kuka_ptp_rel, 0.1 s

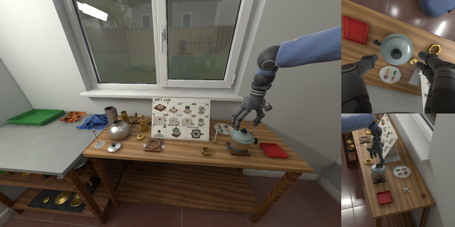R joints -14 129 11 116 -66 30 42, 598 -538 199, 0 0 -100, 0 100 0, 103, tips 0 -64 177, 15 61 178, -15 62 178. Torso joints 525. Base. Camera 143 -23 577, 86 -15 -49, -17 -98 0

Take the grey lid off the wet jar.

PTP_REL {A1 -0.19, A2 -0.19, A3 -0.12, A4 0.05, A5 0.15, A6 -0.33, A7 0.00}
GRIP(103.0)
